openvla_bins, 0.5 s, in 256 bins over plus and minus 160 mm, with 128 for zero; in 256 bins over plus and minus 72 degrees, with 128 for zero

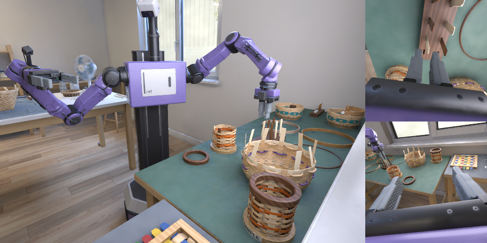R -416 -139 684, 93 23 -29, -35 29 -89, 94. L 376 -29 911, 1 95 31, 61 24 -75, 18. Base. Camera 400, 0 -95 -31

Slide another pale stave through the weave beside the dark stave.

128 128 128 128 128 128 255 129 136 131 129 128 128 48 128 128 128
